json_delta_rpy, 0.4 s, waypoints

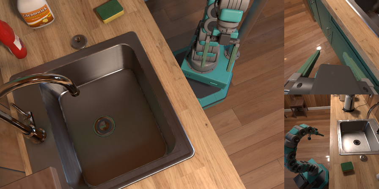R 362 58 923, 55 11 -83, 18 -98 -1, 80. Camera 865 10 1775, -33 -17 -93, -38 93 -4

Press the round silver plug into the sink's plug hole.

{"arm": {"position": {"x": -0.2, "y": -0.1, "z": 47.4}}}
